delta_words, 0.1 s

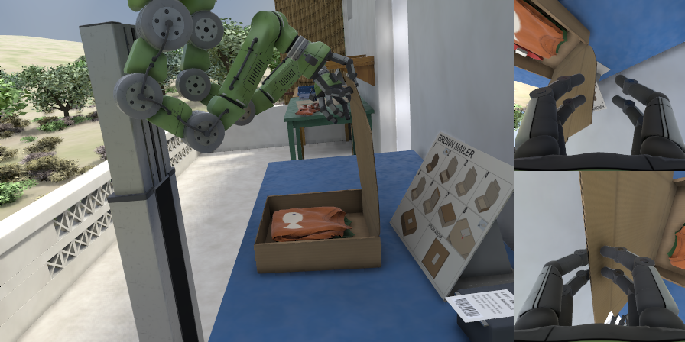R 226 116 1124, 75 65 -9, -65 76 8, 2, tips 19 -9 143, 18 9 143, -18 9 144, -18 -8 143. L 259 236 1431, 35 82 -45, 78 0 62, 44, tips 18 30 147, 18 -30 146, -18 -30 146, -18 30 146. Base. Camera 544, -3 26 96, 99 12 0

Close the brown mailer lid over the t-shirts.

R left 4 down 1 tipnear 1 tipright 4 close 2t500513493i500480489m500479489r500523487 L right 0 tipaway 0 close 1t500500500i500500500m500500500r500500500
